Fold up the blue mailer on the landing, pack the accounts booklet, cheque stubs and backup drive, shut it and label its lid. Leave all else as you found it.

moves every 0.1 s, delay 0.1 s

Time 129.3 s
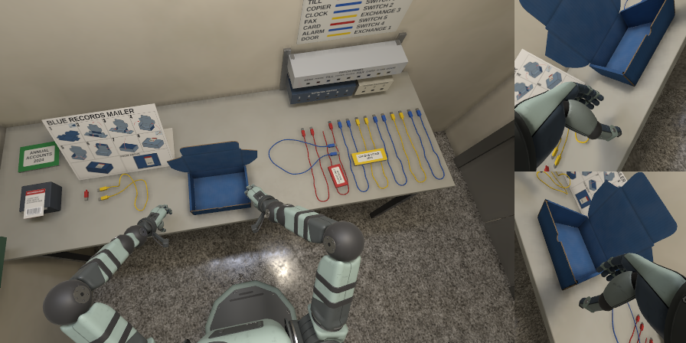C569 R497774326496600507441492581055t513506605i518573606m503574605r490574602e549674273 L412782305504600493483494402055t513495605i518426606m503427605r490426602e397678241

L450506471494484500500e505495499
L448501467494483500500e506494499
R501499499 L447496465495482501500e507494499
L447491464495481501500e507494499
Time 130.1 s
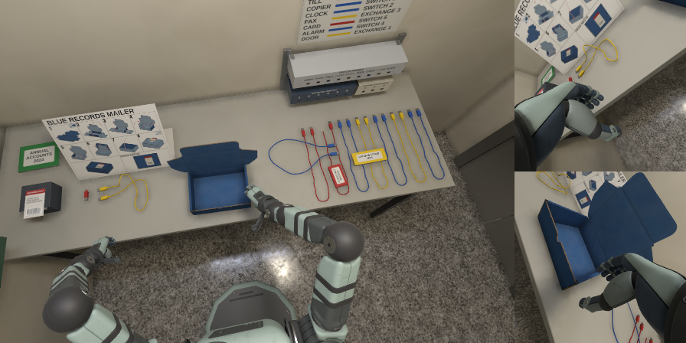C569 R497774325496600507441492581055t513506605i518573606m503574605r490574602e550674273 L366780276511598483536480409055t513495605i518426606m503427605r490426602e401672238

L465473463500483502500e507494497
L470472466501485502500e507494498
L475473469501487502500e506495498
L480475473501488503500e506495498
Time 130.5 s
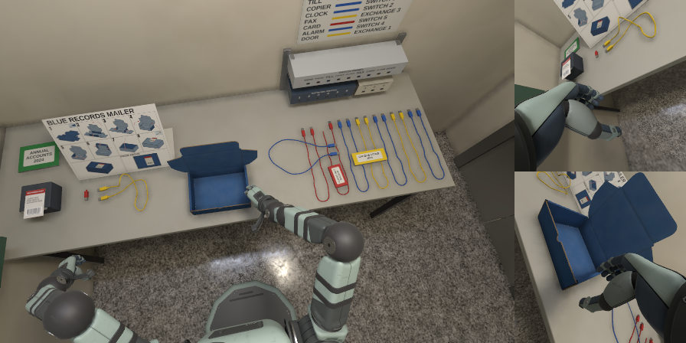C569 R497774325496600507441492581055t513506605i518573606m503574605r490574602e550674273 L350768261512598486559481421055t513495605i518426606m503427605r490426602e404668236

L485479477502490502500e505496498
L489482482502492502500e503497499
L493487487501495501500e503498500
L497492492500497501500
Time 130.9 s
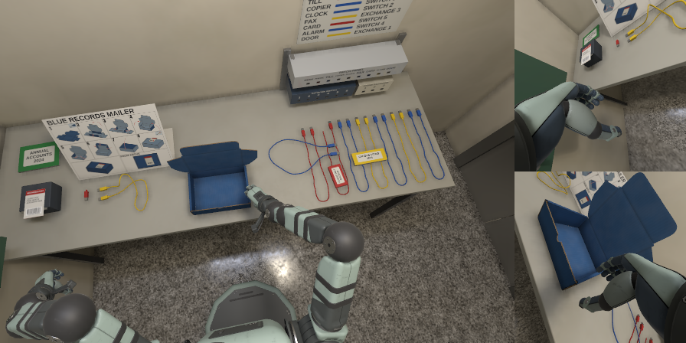C569 R497774325496600507441492581055t513506605i518573606m503574605r490574602e549674273 L342759251511599490571486431055t513495605i518426606m503427605r490426602e406666234

L499496496
hold
hold
hold
hold
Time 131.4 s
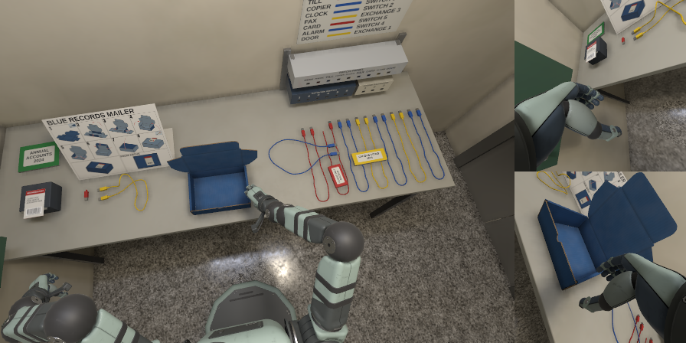C569 R497774325496600507441492581055t513506605i518573606m503574605r490574602e549674273 L341757249510599490573486433055t513495605i518426606m503427605r490426602e407665234

hold
L502499499
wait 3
B502504497
B505513490
B509525481
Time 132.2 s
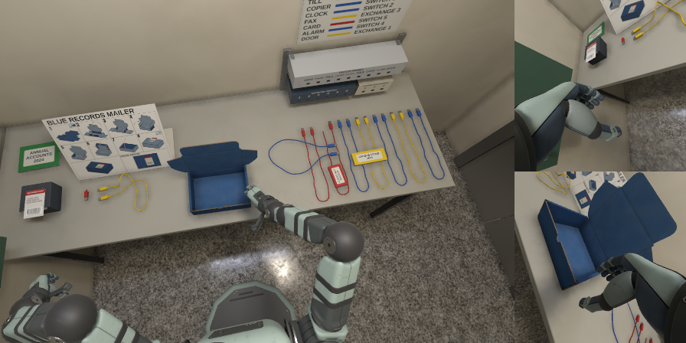C569 R497774325496600507442492581055t513506605i518573606m503574605r490574602e549674273 L341757250510599490573486433055t513495605i518426606m503427605r490426602e407665234

B513535473
L495503500 B516543467
R496499499500500499500 B519549463
B521553459
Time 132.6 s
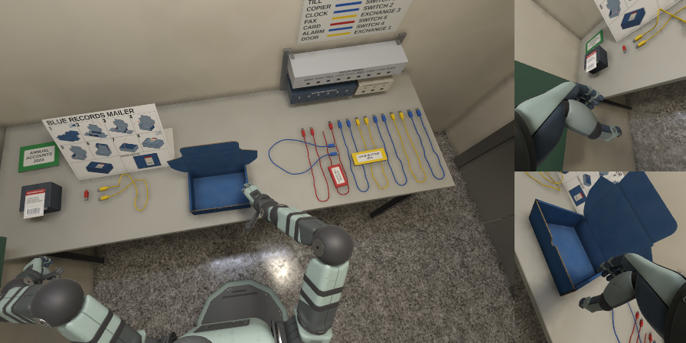C569 R493774328496600507448492585055t513506605i518573606m503574605r490574602e540675271 L331757264509599490567486427055t513495605i518426606m503427605r490426602e395666244

B522555457
B522555457
B521553459
R501500499 B519548463
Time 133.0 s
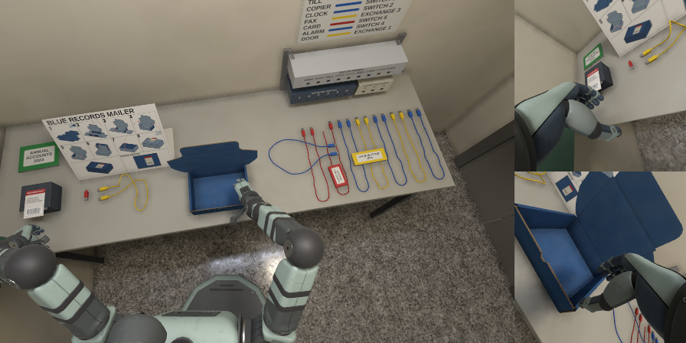C569 R485774332498600507460492591055t513506605i518573606m503574605r490574602e525674269 L317757290508599488557486419055t513495605i518426606m503427605r490426602e378665261

B516541468
B513533474
B509524481
B505513490
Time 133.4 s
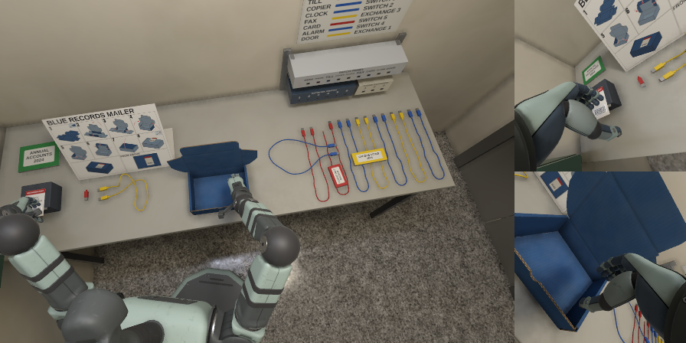C569 R479774336499600507469492595055t513506605i518573606m503574605r490574602e513674270 L307758312507599488549486414055t513495605i518426606m503427605r490426602e367665277

B501506496
B500508495
B500517488
B500528480
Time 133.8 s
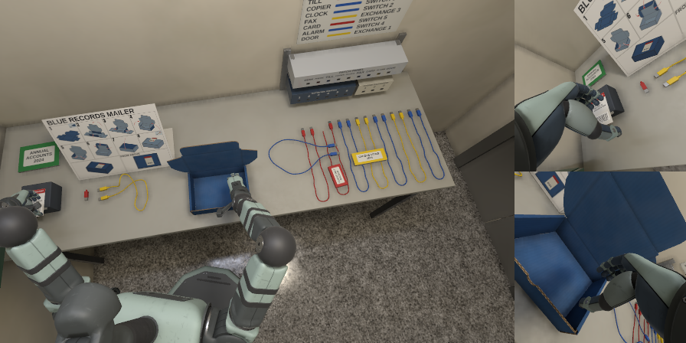C569 R479774336498600508471492595055t513506605i518573606m503574605r490574602e510674269 L307757316506599488547486413055t513495605i518426606m503427605r490426602e364665280

B501538475
B502546470
B502552466
B502555463
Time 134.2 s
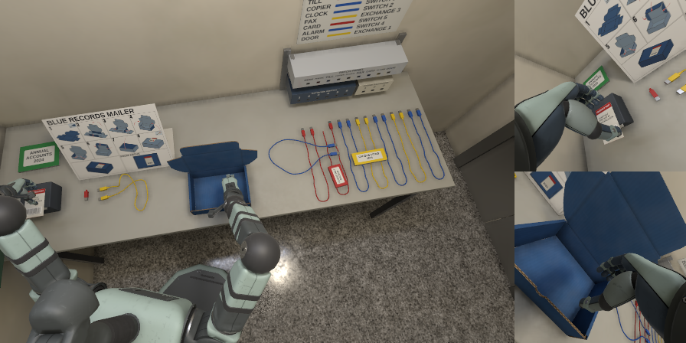C569 R472774335499600508478492597055t513506605i518573606m503574605r490574602e498674267 L299757328505599487540486410055t513495605i518426606m503427605r490426602e353665288

B502556462
B502556462
B502554463
B502550465
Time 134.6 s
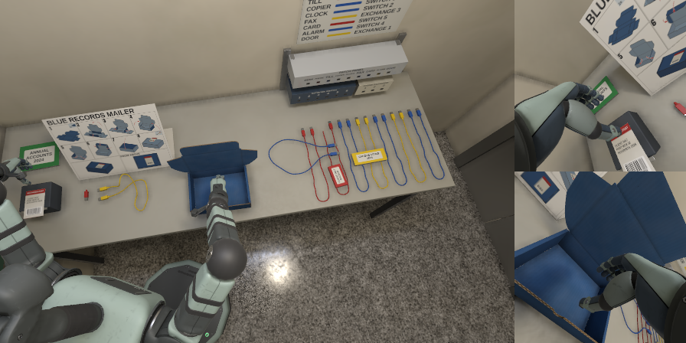C569 R462774335500600508490492599055t513506605i518573606m503574605r490574602e480674263 L289757347504599487529486405055t513495605i518426606m503427605r490426602e338665301

B502545469
B501538474
B501530480
B501520487
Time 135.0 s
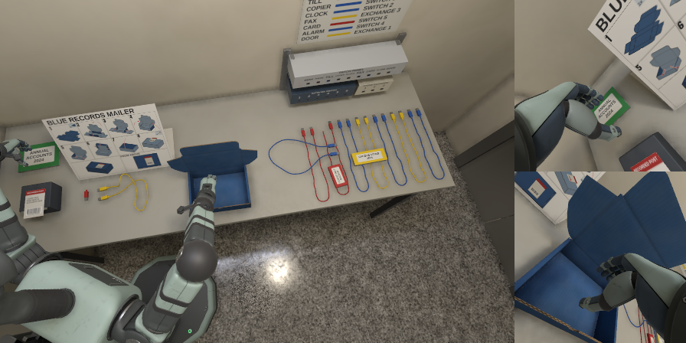C569 R453774335501600508500492600055t513506605i518573606m503574605r490574602e465674262 L282758365503599486520486403055t513495605i518426606m503427605r490426602e328665313

B500510493
hold
hold
R501499498
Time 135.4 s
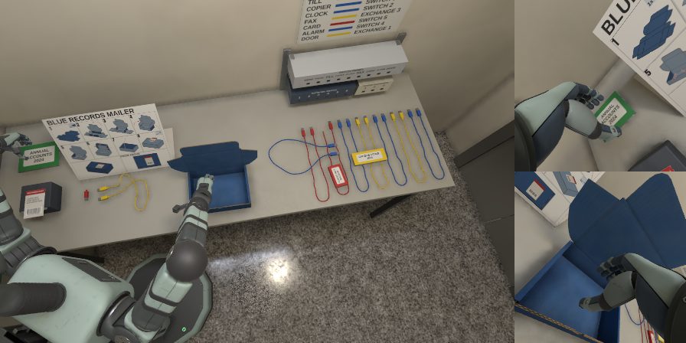C569 R451774335501600508502492600055t513506605i518573606m503574605r490574602e461674262 L281757369502599486517486403055t513495605i518426606m503427605r490426602e325665317

hold
hold
hold
hold
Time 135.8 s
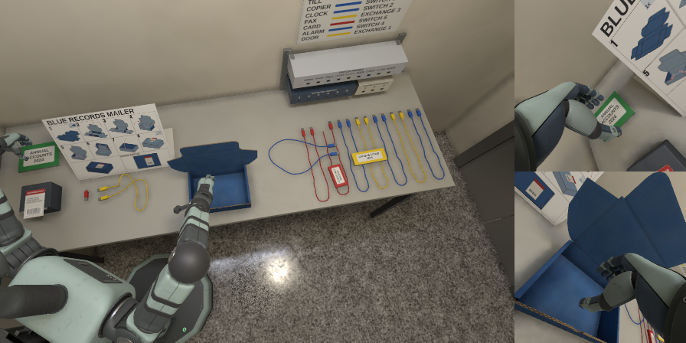C569 R452774335501600508502492600055t513506605i518573606m503574605r490574602e461674262 L282757369502599486517486403055t513495605i518426606m503427605r490426602e325665317

hold
L499501500t500502500i500499500m500499500r500499500
L490513509499500500500t500505500i500495500m500495500r500495500
L481527519498500499500t500507500i500493500m500493500r500493500
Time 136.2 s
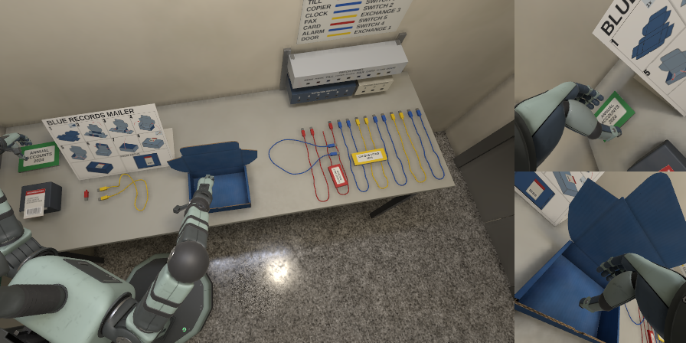C569 R452774335501600508502492600055t513506605i518573606m503574605r490574602e461674262 L281757369502599486518486403056t513495605i518426606m503426605r490426602e324666317

L476534524498500499500
L475535524498500499500
L476533522498500500500
L477532521498500500500
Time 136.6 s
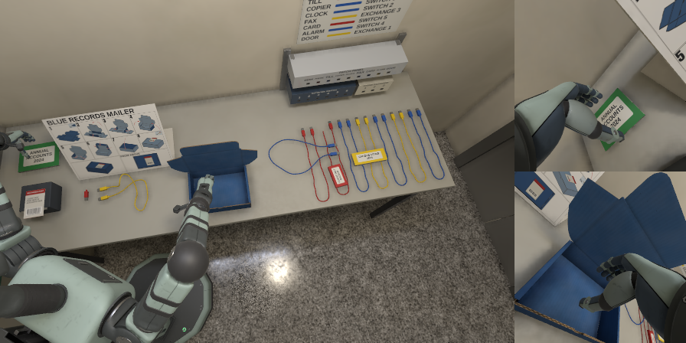C569 R452774335501600508502492600055t513506605i518573606m503574605r490574602e461674262 L272771379504598482517482403069t513502605i518420606m503420605r490419602e312677327

L478532522499501499500
L477532523499501499500
L476533523498500500500
L478531521498500500500
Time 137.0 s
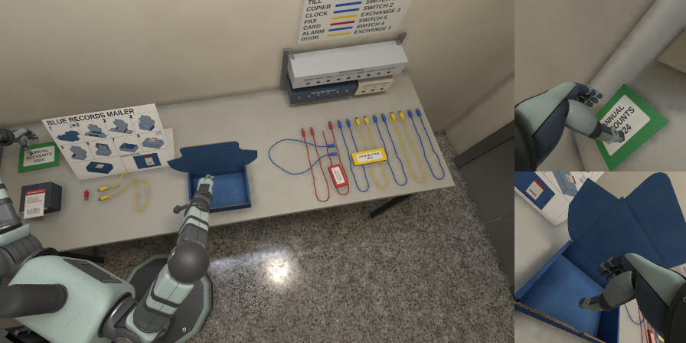C569 R452774335501600508502492600055t513506605i518573606m503574605r490574602e461674262 L261786390505598479516478404070t513502605i518419606m503420605r490419602e299695333

L487517513
hold
hold
L502497498
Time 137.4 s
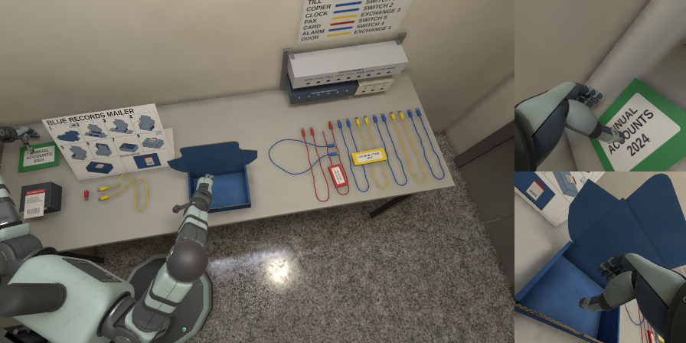C569 R451774335501600508502492600055t513506605i518573606m503574605r490574602e461674262 L255795396505597477516476404070t513502605i518419606m503420605r490419602e291708334

L500500499
L499507498
L499512497
L500513497
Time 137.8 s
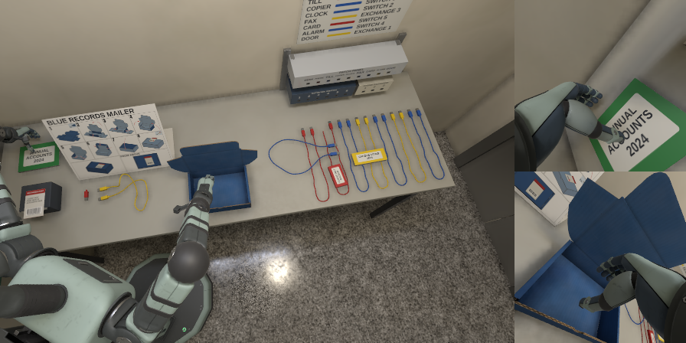C569 R452774335501600508502492600055t513506605i518573606m503574605r490574602e461674262 L255796396505597477516477404070t513502605i518419606m503420605r490419602e291709334

L501512496
L502509496
L501506497
L501502498
